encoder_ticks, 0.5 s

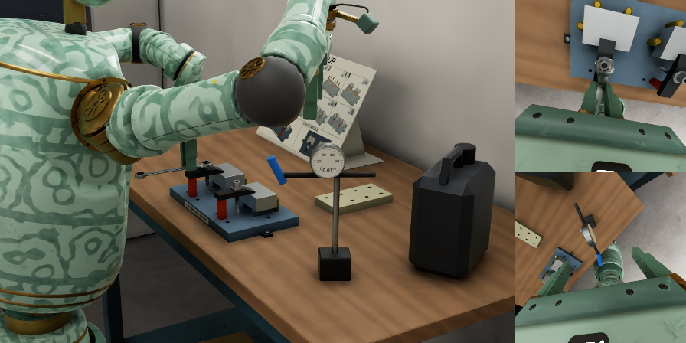R joints 148 67 -99 112 -120 147 -152, 397 -334 333, -1 0 -100, -61 -79 0, 110. L joints 99 32 -88 131 123 -112 -47, 367 95 97, 0 0 -100, -5 -100 0, 15. Torso joints 224. Base. Camera -329 -1454 716, 45 82 -35, 87 -49 -1
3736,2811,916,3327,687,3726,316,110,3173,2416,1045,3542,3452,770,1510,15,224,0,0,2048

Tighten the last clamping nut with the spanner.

3736,2810,916,3328,687,3726,316,110,3134,2453,1087,3554,3467,724,1256,0,224,0,0,2048
